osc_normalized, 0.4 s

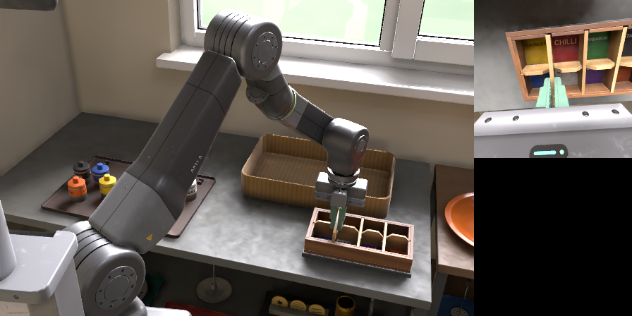R 485 -412 77, 0 0 -100, -19 -98 0, 5. Base. Camera -540 -289 858, 85 9 -51, 11 -99 0

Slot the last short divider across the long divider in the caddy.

[0.000, -0.003, -0.034, 0.000, 0.000, 0.000, 1.00, 0.000, 0.000, 0.000]
